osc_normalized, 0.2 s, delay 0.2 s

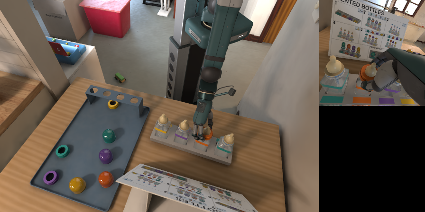R 509 -303 130, 37 16 -92, 42 -91 1, 48, tips 15 16 124, 21 79 126, 4 79 125. Base. Camera 773 -640 812, -54 26 -80, 42 91 2

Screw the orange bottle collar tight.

[0.004, 0.001, 0.005, -0.032, 0.106, 0.084, -0.14, 0.000, -0.028, 0.000, 0.002, 0.028, 0.000, 0.000, 0.025, 0.001, 0.000, 0.000, 0.000]
